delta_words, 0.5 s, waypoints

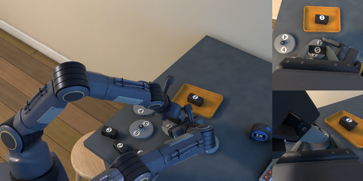R 11 1274 1095, -38 53 76, 89 0 45, 89. L 5 1229 1102, 29 87 40, 81 0 -58, 59. Camera 2162, -8 70 71, 99 11 0

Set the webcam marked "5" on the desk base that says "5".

R up 9 tipaway 0 open 15 L left 3 up 7 close 12
